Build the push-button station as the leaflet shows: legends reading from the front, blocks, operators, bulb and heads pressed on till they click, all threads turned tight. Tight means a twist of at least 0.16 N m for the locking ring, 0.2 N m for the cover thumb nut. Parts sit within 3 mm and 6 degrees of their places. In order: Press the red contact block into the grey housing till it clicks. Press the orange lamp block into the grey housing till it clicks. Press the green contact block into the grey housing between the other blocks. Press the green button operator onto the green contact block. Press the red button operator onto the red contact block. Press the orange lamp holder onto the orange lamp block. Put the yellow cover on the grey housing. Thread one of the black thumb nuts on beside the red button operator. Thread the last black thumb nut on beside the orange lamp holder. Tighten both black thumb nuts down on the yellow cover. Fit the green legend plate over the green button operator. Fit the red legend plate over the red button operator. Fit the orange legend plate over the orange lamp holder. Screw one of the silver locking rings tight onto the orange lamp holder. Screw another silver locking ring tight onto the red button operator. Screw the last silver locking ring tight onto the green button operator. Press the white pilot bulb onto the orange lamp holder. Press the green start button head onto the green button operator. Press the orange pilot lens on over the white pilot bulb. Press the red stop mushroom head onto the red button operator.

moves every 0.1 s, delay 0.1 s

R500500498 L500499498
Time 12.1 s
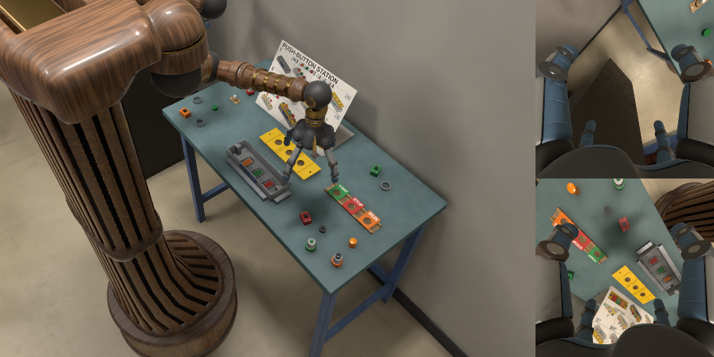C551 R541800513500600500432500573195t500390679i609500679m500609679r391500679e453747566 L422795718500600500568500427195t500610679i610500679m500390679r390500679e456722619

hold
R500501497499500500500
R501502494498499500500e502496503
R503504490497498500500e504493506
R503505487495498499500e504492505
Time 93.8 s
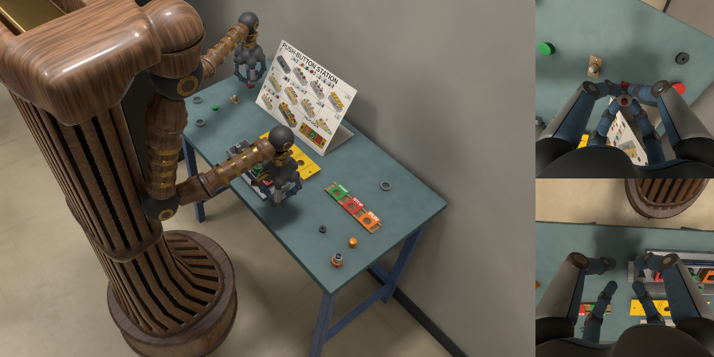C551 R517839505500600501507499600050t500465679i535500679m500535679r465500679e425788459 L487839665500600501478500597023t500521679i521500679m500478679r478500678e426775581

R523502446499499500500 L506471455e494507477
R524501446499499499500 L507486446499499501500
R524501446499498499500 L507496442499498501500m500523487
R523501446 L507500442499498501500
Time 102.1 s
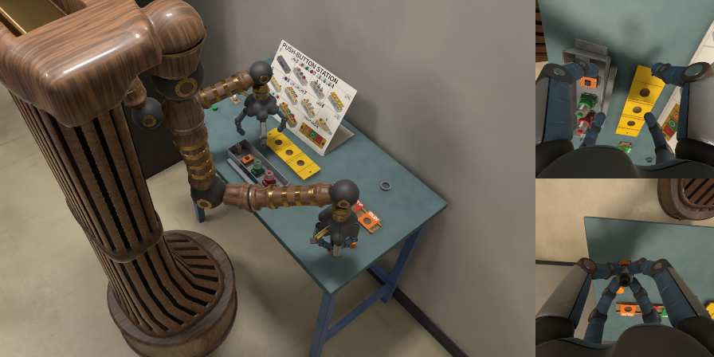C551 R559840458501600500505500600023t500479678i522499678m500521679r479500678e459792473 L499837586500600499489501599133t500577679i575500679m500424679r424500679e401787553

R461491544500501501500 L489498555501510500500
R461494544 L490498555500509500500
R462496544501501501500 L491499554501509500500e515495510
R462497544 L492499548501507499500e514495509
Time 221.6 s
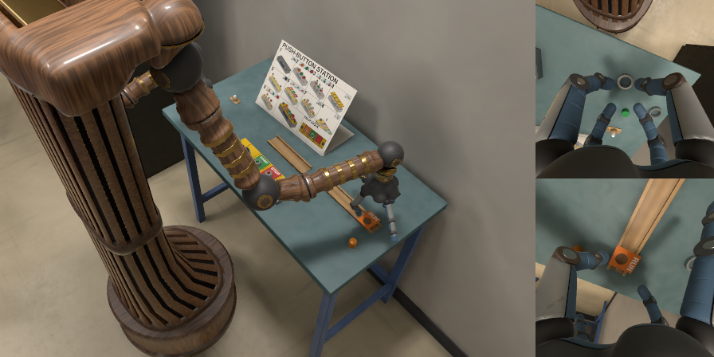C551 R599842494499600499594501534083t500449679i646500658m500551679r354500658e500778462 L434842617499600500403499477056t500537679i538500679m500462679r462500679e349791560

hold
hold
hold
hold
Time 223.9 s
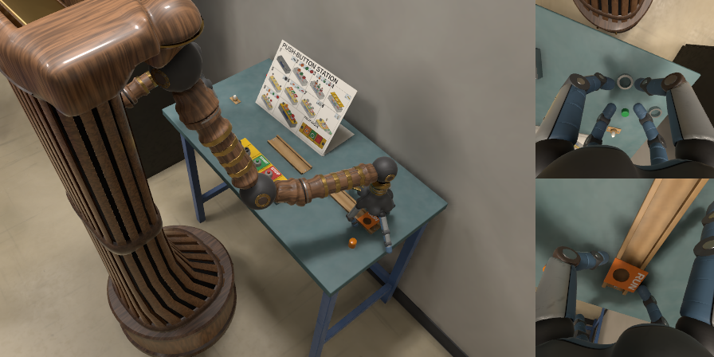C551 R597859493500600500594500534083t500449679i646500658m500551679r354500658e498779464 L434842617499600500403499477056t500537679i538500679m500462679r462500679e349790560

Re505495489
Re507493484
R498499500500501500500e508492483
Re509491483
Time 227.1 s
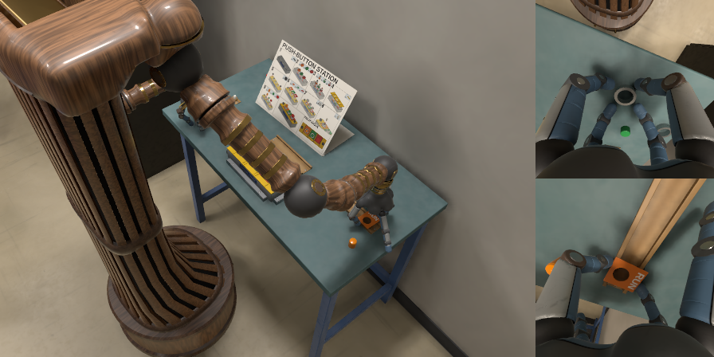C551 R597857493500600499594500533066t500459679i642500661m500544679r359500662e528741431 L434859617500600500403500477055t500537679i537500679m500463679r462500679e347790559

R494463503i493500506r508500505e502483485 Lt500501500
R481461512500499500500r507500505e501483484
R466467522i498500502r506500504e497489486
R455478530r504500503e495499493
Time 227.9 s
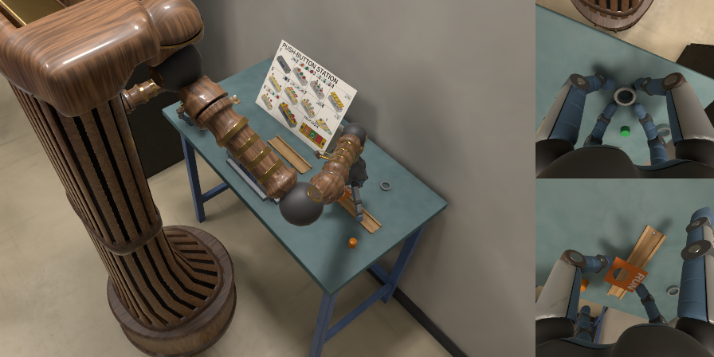C551 R570838511501600499594499535065t500459679i634500668m500544679r373500671e525736422 L434859617500600500403500477055t500537679i537500679m500462679r462500679e347790559

R448498534e498514511
R448498534500499501500
R448497533
R448497533500499500500
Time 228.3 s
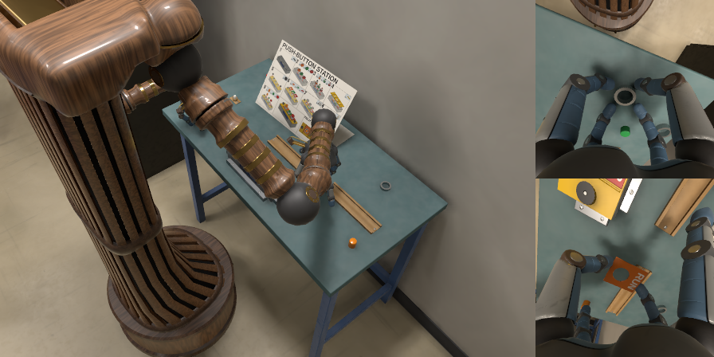C551 R547837526500600499594500535065t500459679i633500668m500544679r373500671e524742427 L434859617500600500403500477056t500537679i537500679m500462679r462500679e347790559

R448498533 Lm499500500
R448498533e500518525
R448497533500499501500
R449497534 Li502500500
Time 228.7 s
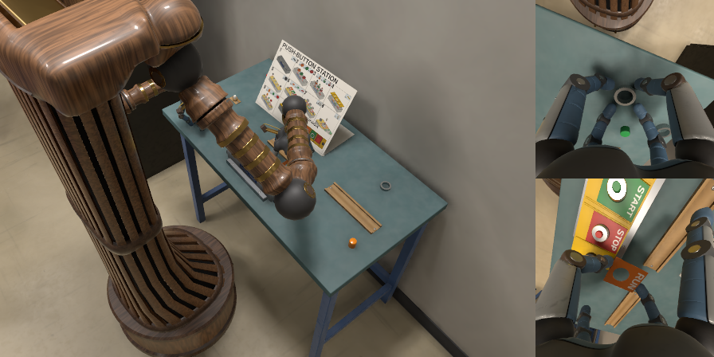C551 R525836540501600499593499536065t500459679i633500668m500544679r373500671e522751436 L434859617500600500403500477056t500537679i537500679m500462679r462500679e347790559

R448498534500499501500
R448498533 Li502500500
R449498532501499500500 Li501500501
R454501529 Lt500502500
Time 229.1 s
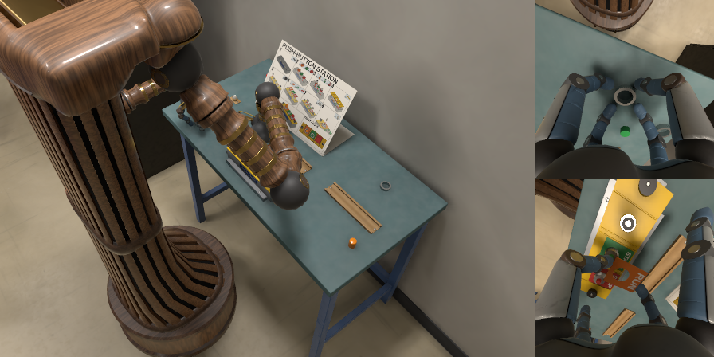C551 R502835555500600500593500537065t500459679i633500668m500544679r373500671e520761451 L434859617500600500403500477056t500537679i538500679m500462679r462500679e347790559

R460504525
R474508516
R488511507
R496508502
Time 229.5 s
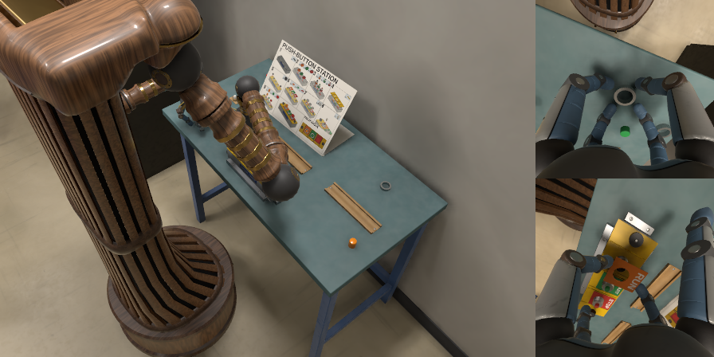C551 R488838564500600500593500538065t500459679i633500668m500544679r373500671e514769464 L434859617500600500403500477057t500539679i538500679m500462679r462500679e347790559

Lt500499499i497500499m500502499r502500499
Lt500496499i494500498m500506498r506500498
Li494500498
Lr504500499
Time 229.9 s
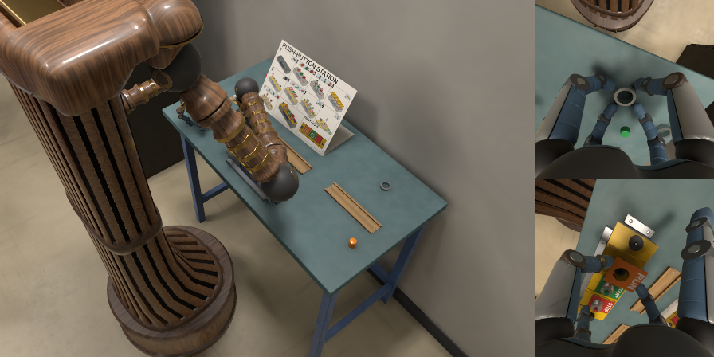C551 R487840565500600500593500538065t500459679i633500668m500544679r373500671e514770464 L434860617500600500403500477052t500537678i535500678m500465677r465500677e347790559

L499500500t500502502i504500502m500496502r496500502
R499500499 Li505500502
Lt500504502
hold
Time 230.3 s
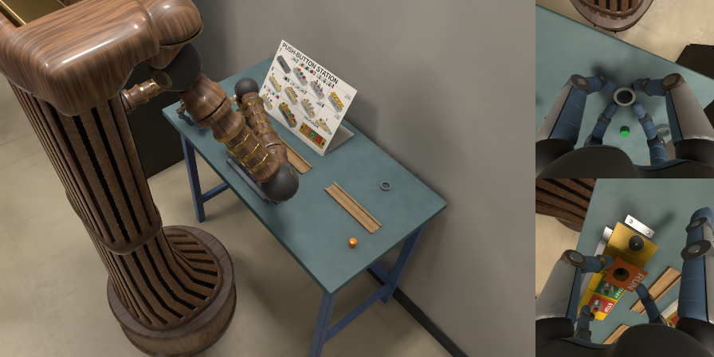C551 R487840565500600500593500538065t500459679i633500668m500544679r373500671e514770464 L434859618500600500403500477052t500536679i536500678m500464678r464500679e347790559

R499499500
Lt500504500i502500500m501498500
R498501500
R496504500499499499500 Lt500503501i502501501
R496506500 Lm500498501r499500500
R498507500500499500500 Li502501501
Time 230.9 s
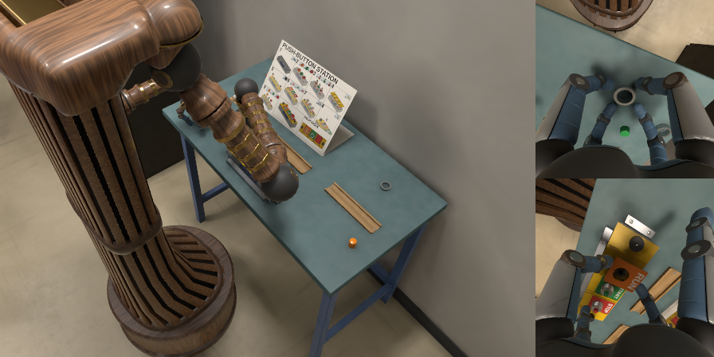C551 R487841565500600500592500538065t500459679i633500668m500544679r373500671e514770465 L434859618500600500403500477057t500539679i537500678m500462678r463500679e347790559

R499507500500499500500 Lm499500500
R499507499500499500500
R499504499t500504499i501500499m501493498 Lt500501500
hold
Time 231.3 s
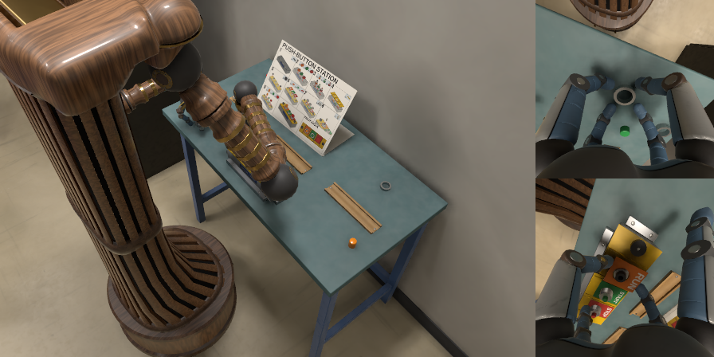C551 R487844565500600499592500540065t500459679i633500668m500544679r373500671e513770465 L434859618500600500403500477057t500539679i538500679m500462679r462500679e347790559

Lt500501500
Lt500500501
Lm501500500
Lt500499500i502500501
hold
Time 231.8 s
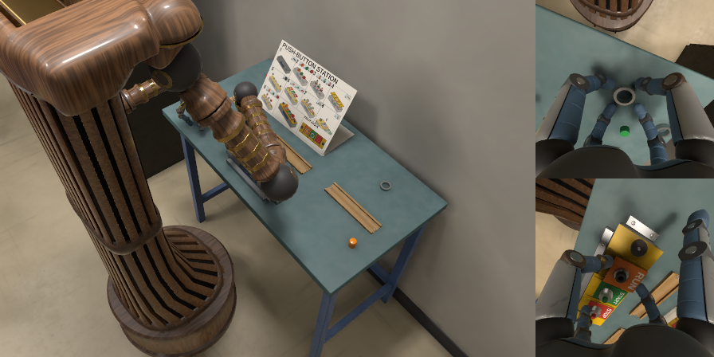C551 R487844564500600499592500540065t500459679i630500670m500544679r373500671e513770465 L434859618500600500403500477056t500538679i538500679m500462679r462500679e347790559

hold
R499499500
R500499500
Li501499501
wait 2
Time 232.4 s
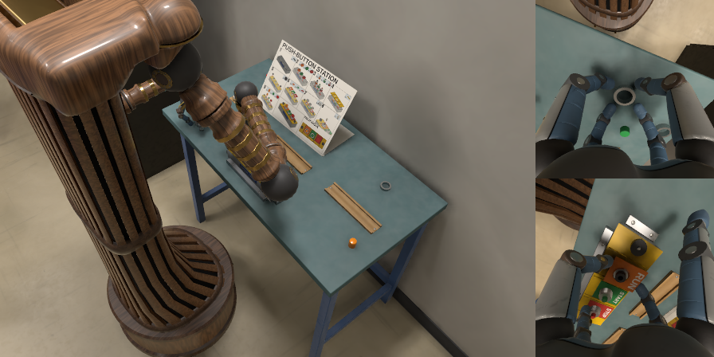C551 R487844565500600499592500540065t500459679i630500670m500544679r373500671e514770465 L434859618500600500403500477056t500538679i538500679m500462679r462500679e347790559

R499500500
Re503498501
hold
hold
Rt500502500i502500498m500497499 Lt500495500i495499500m500505500r505500500
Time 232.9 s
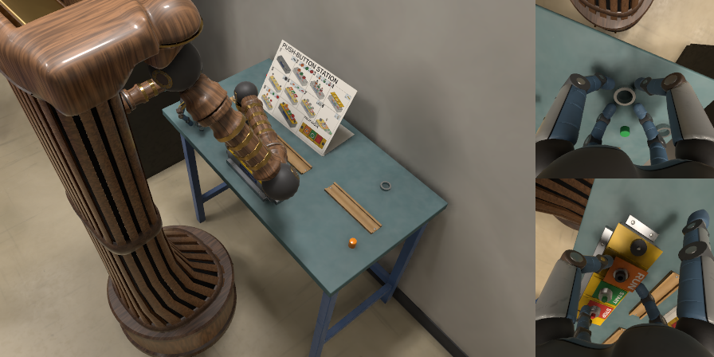C551 R487845565500600499592500540065t500459679i630500670m500544679r373500671e514769465 L434859617500600500403500477056t500538679i538500679m500462679r462500679e347790559

R499499499500501500500t500499500i501500500m500499500 L499501500500501500500
Ri501500500m500501500 Lt500495500i495500500
R499500500500499500500t500499500m500502500 L499501500501499500500t500495500i495500500m500505500r505500500
Rt500498500m500503500 Lt500495500i495500500m500505500r505500500
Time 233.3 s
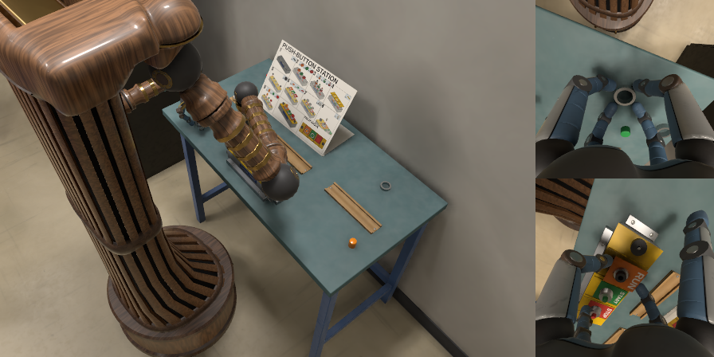C551 R487844564500600499592500539067t500457679i630500671m500544679r373500671e514770465 L434859617500600500402500478047t500533679i534500679m500466679r467500679e348790560

R499498500500501500500t500497500m500503500 L498501500500501500500t500495500i495500500r505500500
R499493500t500493500i507500495m500505500r492500495 L498501500500501500500t500495500i495500500m500505500r505500500
R501487499500499499500i511500491m500503500r488500492 L499500500500499500500t500495500i495500500m500505500r505500500
R511483497r485500490 L499495500t500498499i497500499m500503499r503500499
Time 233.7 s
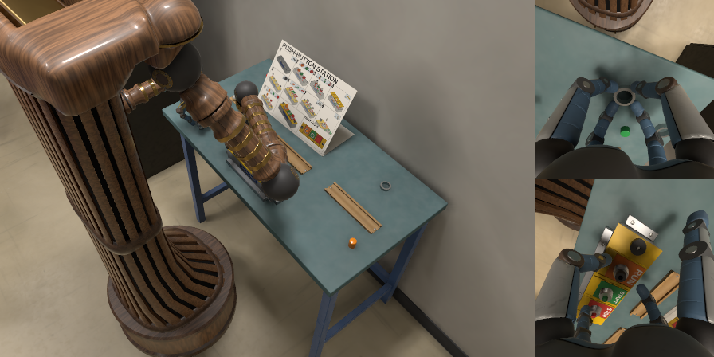C551 R487843565500600499592500539075t500454679i631500670m500548679r372500670e514770465 L434859617500600500403500478038t500528679i529500679m500470679r471500679e347790560

R525483494i505500496 L499489500500498499500t500494496i491500495m499509495r509500495
R540488490r492500494 L500479499500492499500t500491494i486500492m499514492r514500492
R551495487i505500496 L503471495500484500500t500490494i485500492m499515492r514500492
R556500486 L512469486500475501500t500491495i486500493m500514493r514500493
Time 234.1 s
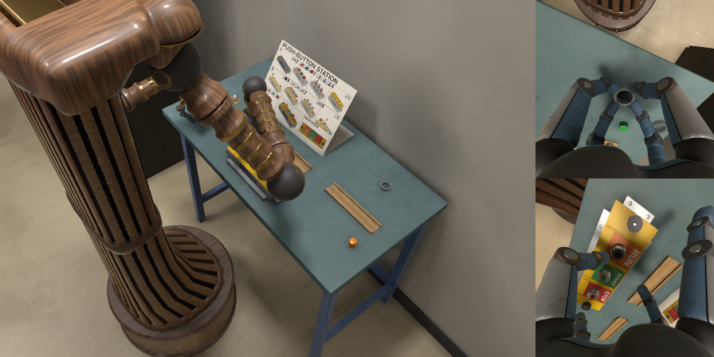C551 R498837562501600499592499540080t500450679i636500666m500550679r357500660e519765461 L434854618501600500404500471035t500527678i528500678m500472678r473500678e347790559

R556502486i505500496r499500499 L520473478500467501500t500491496m500513494r513500494
R553502487i505500496e513483486 L524481474500464500500
R550501488i505500496e513484489 L524489473500464500500
R549501488i505500496e511486492 L524493473500464500500
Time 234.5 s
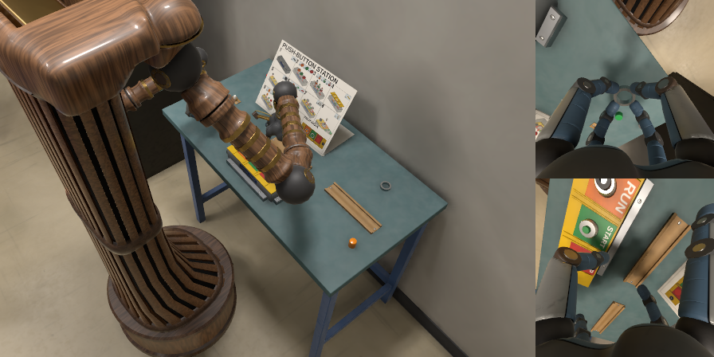C551 R523838556500600499592500540080t500450679i640500663m500550679r355500659e525758453 L442843609500600500427500431035t500527678i527500678m501472678r473500678e352791559

R548501488i505500495r498500498e509487493 L523496474500464500500
R548501488e509488496 L522497475499464499500
R548501489i504500496e510488498 L521497475499464499500
R548501489e510488500 L522496475500464499500
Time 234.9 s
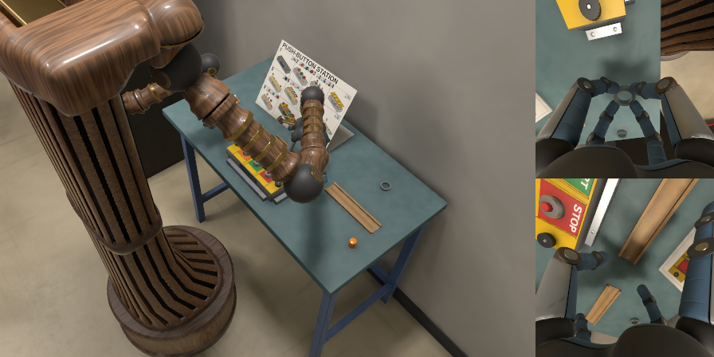C551 R545839551500600499592500540080t500450679i642500661m500550679r356500659e529752450 L453841597499600501475501403035t500527678i527500678m501472678r473500678e358792561

R548501488e510489502 L522497476500464499500
R548501488e510489503 L522497475499464499500
R547501489e510490506 L522496474499464499500
R547500489i505500496e511490508 L522496475499465499500
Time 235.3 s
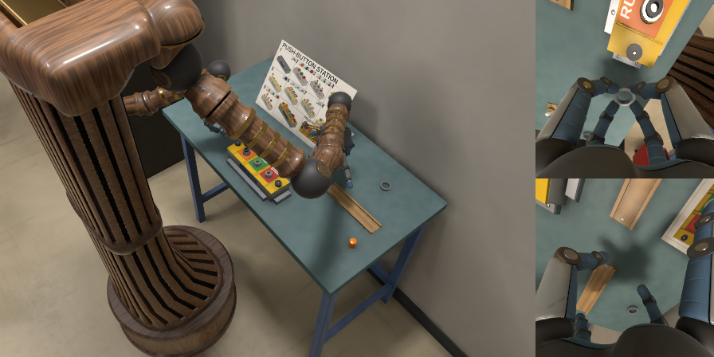C551 R568840546500600499592500540080t500450679i643500661m500550679r356500659e534746451 L464839586499600501531501405035t500527678i527500678m501472678r473500678e365792564

R546501489e511490510 L522497474499466499500
R545501489e511490512 L523496473500467499500
R547500488i501500499e511490515 L524496473500468499500
R550501488e512490520 L523496474499471499500
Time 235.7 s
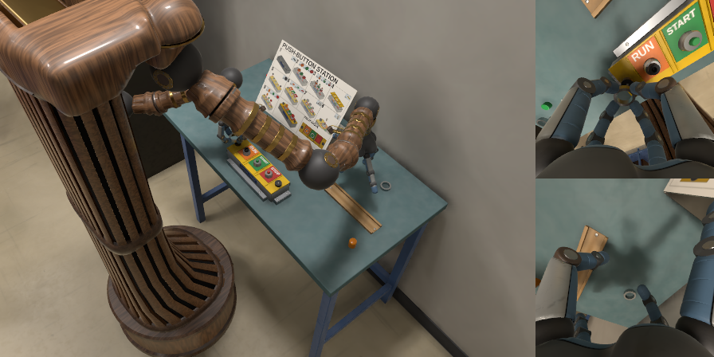C551 R589841541500600499592500540080t500450679i646500657m500550679r356500659e539742455 L475838574499600501575501434035t500527678i527500678m501472678r473500678e373792569

R552501487e514489525 L521497476499476499500
R547500488e513490526 L516498482499483499500
R539500490 L510498489499490499500i486499494m499513494r513501494
R527499493 L503498494499495499500
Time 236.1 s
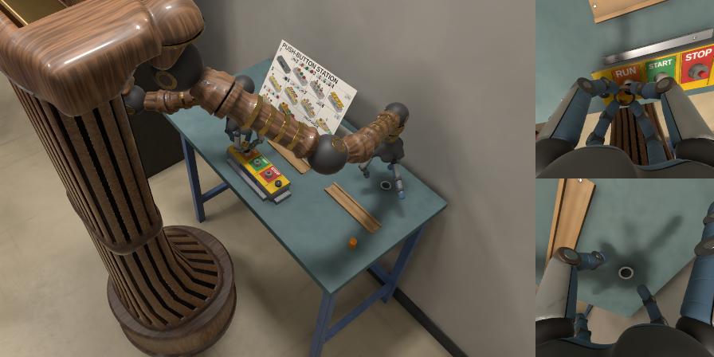C551 R612842536499600499592501540080t500450679i647500657m500550679r356500659e544737465 L485837564499600501594501466035t500527678i527500678m501472678r473500678e384791574

R516498496 L499498498
R507498498
hold
hold
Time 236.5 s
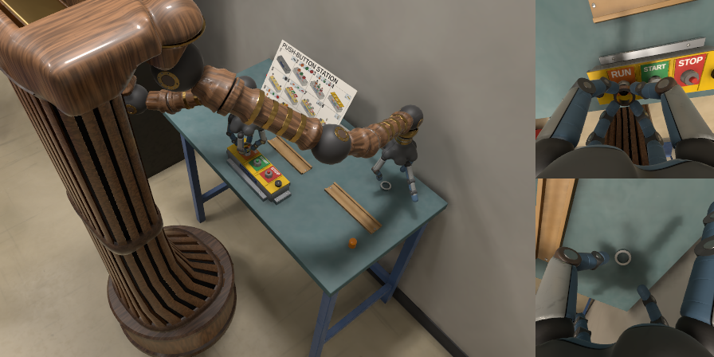C551 R621842534500600499592500540080t500450679i647500657m500550679r356500659e546735471 L486837563500600500595500470035t500527678i527500678m500472678r473500678e385791575

hold
hold
hold
hold
L497500501
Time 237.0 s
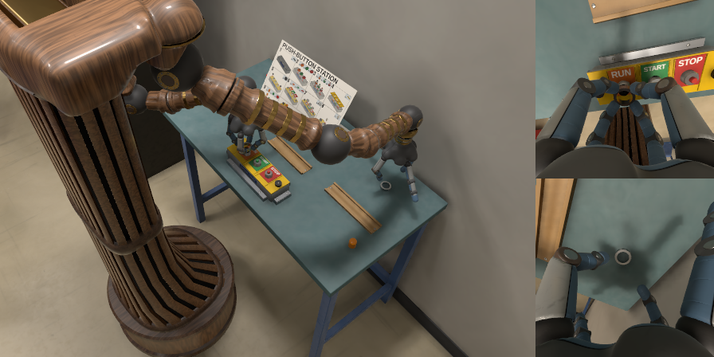C551 R622842534501600499592500540080t500450679i647500657m500550679r356500659e546735471 L486837563500600500595500470035t500527678i527500678m500472678r473500678e385791575

hold
L498499501
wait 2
Ri499500501
Rt500492502i494500504m500509502r502500501
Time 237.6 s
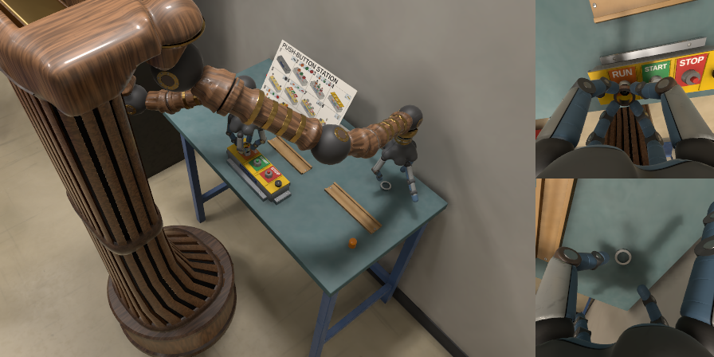C551 R621842534501600499592500540080t500450679i647500657m500550679r356500659e546735471 L486837563500600500595500470035t500527678i527500678m500472678r473500678e384791574

Rt500476505i483500513m500528505r514500510
Rt500457503i472500518m500545503r525500516
Rt500452498i470500517m500545499r527500514
Rm500535495r518500507
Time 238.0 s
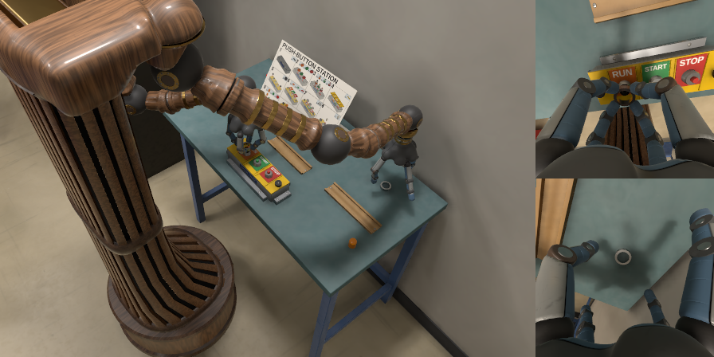C551 R621842534501600499592500540146t500417684i626500672m500583684r378500675e546735470 L486837563500600500595500470035t500527678i527500678m500472678r473500678e384791574

Rt500482496
Rt500491497
hold
Rt500498499
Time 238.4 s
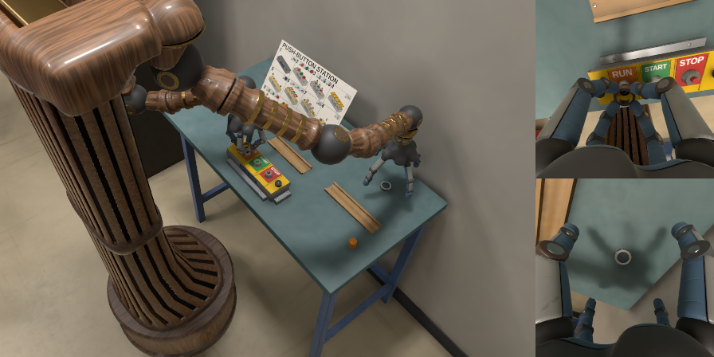C551 R621842534501600499592500540195t500390679i611500679m500609679r391500679e546735470 L486837563500600500595500470035t500527678i527500678m500472678r473500678e384791574

Rt500501500 L499500500
L499502500
L499504501
L499504501
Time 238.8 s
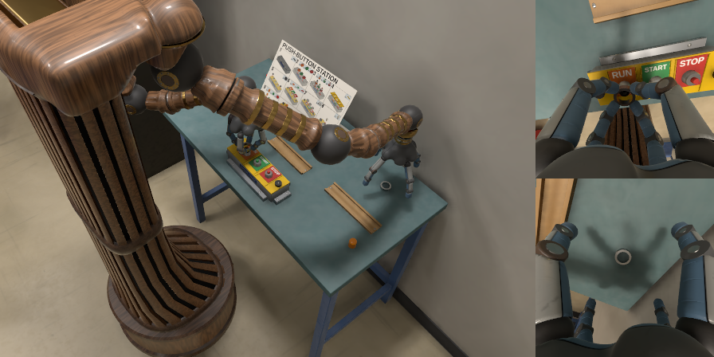C551 R621842534501600499592500540195t500390679i610500679m500609679r390500679e546735471 L486838563500600500595500470035t500527678i527500678m500472678r473500678e384791574

L499504500
L498505500
L498505500
L499504500
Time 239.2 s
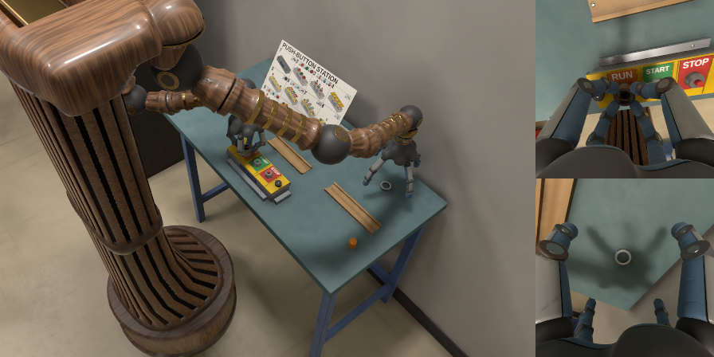C551 R621842534501600499592500540195t500390679i610500679m500609679r390500679e546735470 L486840563500600500595500470035t500527678i527500678m500472678r473500678e384791574

L499504500
L498505500
L498505500
L499505500
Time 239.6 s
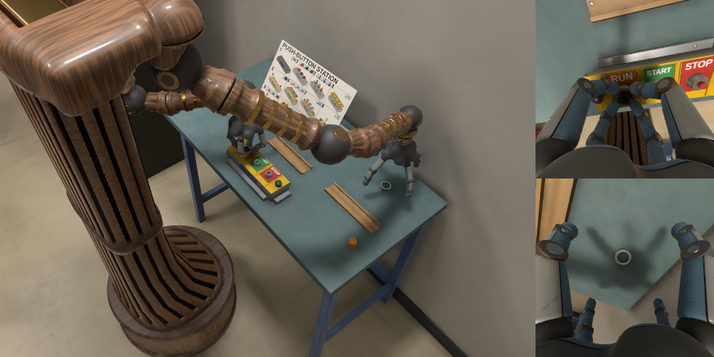C551 R621842534501600499592500540195t500390679i610500679m500609679r390500679e546735471 L486842563500600500595500470035t500527678i527500678m500472678r473500678e383791574

L499504500
hold
Li486500493m501513494
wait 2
L498501500500510500500
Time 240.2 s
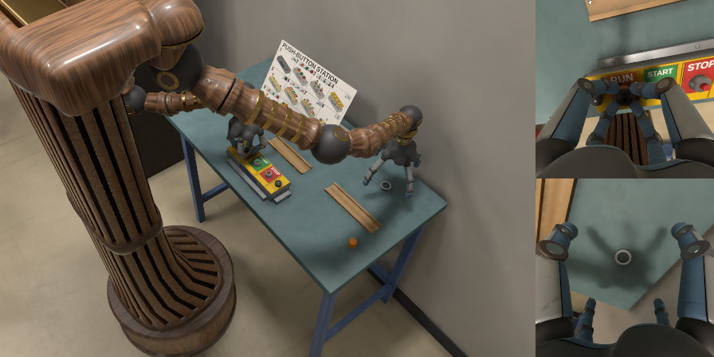C551 R621842534501600499592500540195t500390679i610500679m500609679r390500679e546735471 L486844563500600500595500470035t500527678i527500678m500472678r473500678e383791574

L498501500500521500500
L499501500500533500500
L499501500500542500500
L498501501500545500500
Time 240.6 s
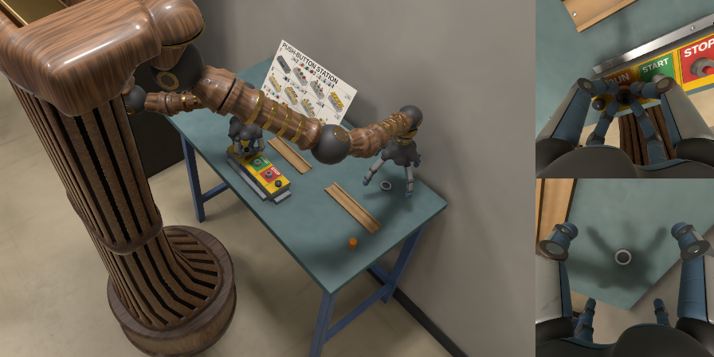C551 R621842534501600499592500540195t500390679i610500679m500609679r390500679e546735471 L486844563500600500582500443035t500527678i527500678m500472678r473500678e383791574

L499501501500546500500
L499501500500547500500
L499501501500547500500
L499501501500546500500
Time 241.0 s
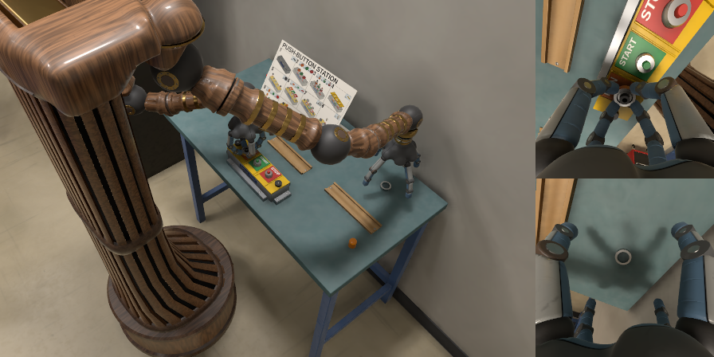C551 R621842534501600499592500540195t500390679i610500679m500609679r390500679e546735471 L486844563500600500526500403035t500527678i527500678m500472678r473501678e383791574

L499501501500546500500
L499501501500546500500
L499501501500546500500
L499501501500547499500
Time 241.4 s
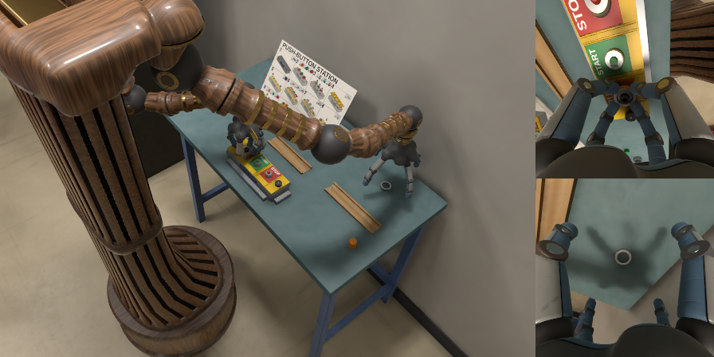C551 R621842534501600499592500540195t500390679i610500679m500609679r390500679e546735471 L486844563500600500457500410035t500527678i527500678m500472678r473501678e383791574

L499501501500547499500
L499501500500546500500i487501494m502513494r514499494
L499501500500546500500
L499501501500546500500
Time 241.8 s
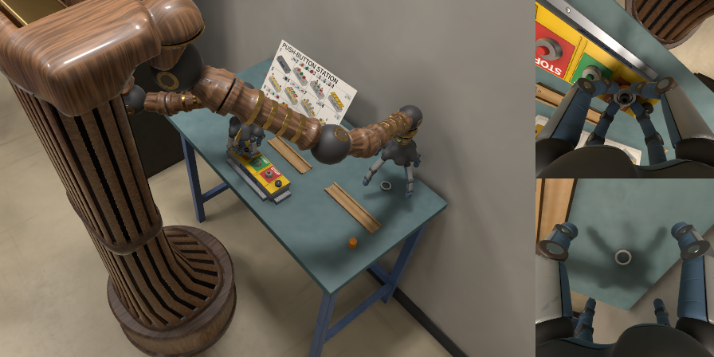C551 R621842534501600499592500540195t500390679i610500679m500609679r390500679e546735471 L486844563500600500408500460035t500527678i527500678m500472678r473501678e383791574

L499501500501546500500
L499501500501547500500e504499507
L499501500500547500500i486499493m500513494r513500494
L499501500500546500500
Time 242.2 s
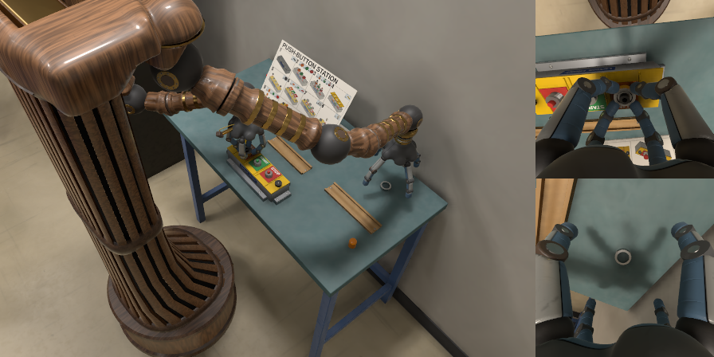C551 R621842534501600499592500540195t500390679i610500679m500609679r390500679e546735471 L486844563500600500405500530035t500527678i527501678m501473678r473500678e383791575

L499501500500546500500
L499501500500546500500
L499501500500547499500
L499501500500547499500
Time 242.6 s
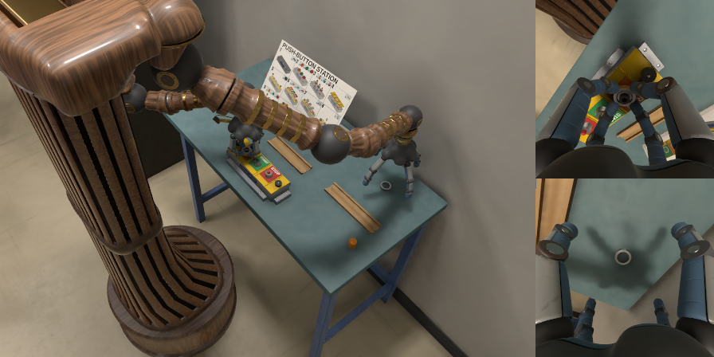C551 R621842534501600499592500540195t500390679i610500679m500609679r390500679e546735471 L486844563500600500447500585035t500527678i527500678m501473678r473500678e383791576

L499501500500546500500
L499501500500547500500
L499501500500548500500
L498501500500548500500
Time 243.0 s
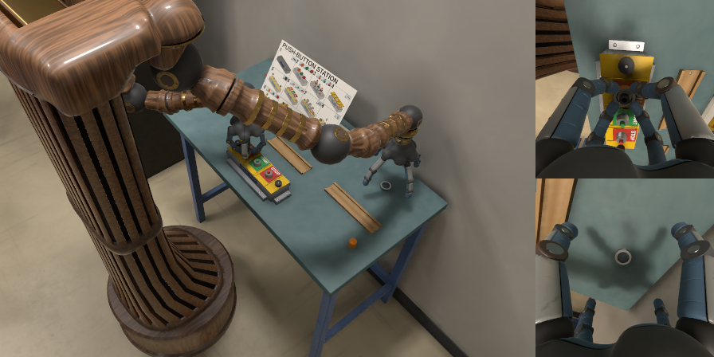C551 R621842534501600499592500540195t500390679i610500679m500609679r390500679e546735471 L486844563500600500516500599035t500527678i528500678m501472678r473500678e383791577

L498501500500549500500
L498501500500549500500e504499510
L498501500500548500500
L498501500500543500500
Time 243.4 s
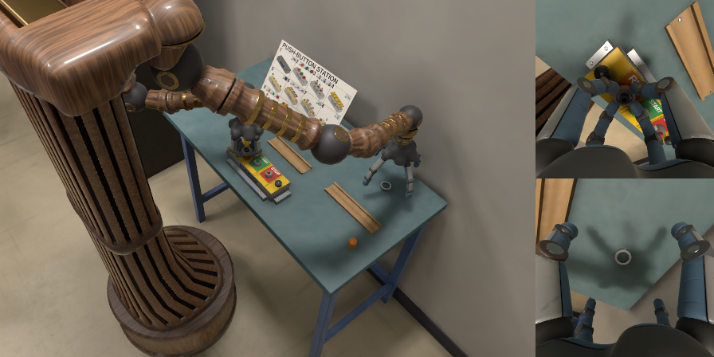C551 R621842534501600499592500540195t500390679i610500679m500609679r390500679e546735471 L486844563500600500579500562035t500527678i527500678m501472678r473500678e384791578

L498500500500535500500
L498500500500523500500
L499501500500511500500
hold
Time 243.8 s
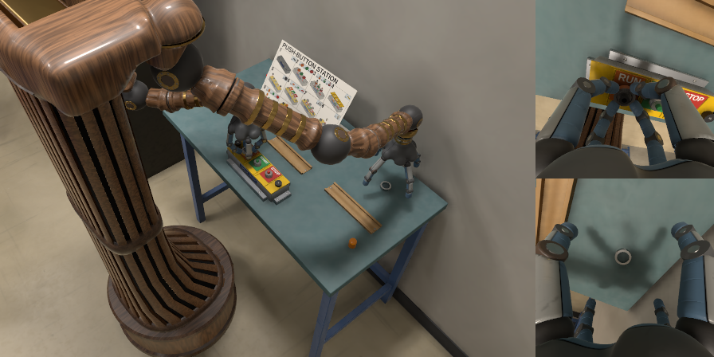C551 R621842534501600499592500540195t500390679i610500679m500609679r390500679e546735471 L486844563500600500599500514035t500527678i527500678m501472678r473500678e384791580

hold
L498499500
hold
hold
hold
